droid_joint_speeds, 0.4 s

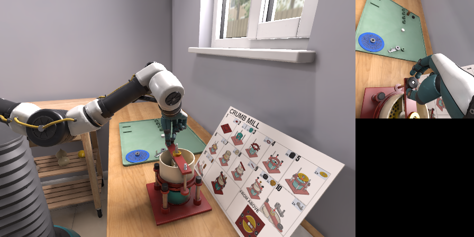R joints 61 40 59 58 -101 -53, 569 -491 189, 0 0 -100, 73 68 0, 32, tips 15 23 124, 24 70 125, 6 70 125, -10 41 66, -21 39 60. Torso joints 308. Base. Camera 229 -965 490, 58 73 -36, 79 -62 1

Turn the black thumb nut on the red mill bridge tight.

[0.03, -0.01, -0.03, -0.03, -0.02, -0.02, 0.72, -0.001, 0.010, 0.000, -0.002, -0.011, 0.000, 0.000, -0.011, 0.000, 0.000, 0.000, 0.000, 0.000, 0.000, 0.000, 0.000, 0.000, 0.000, 0.000]
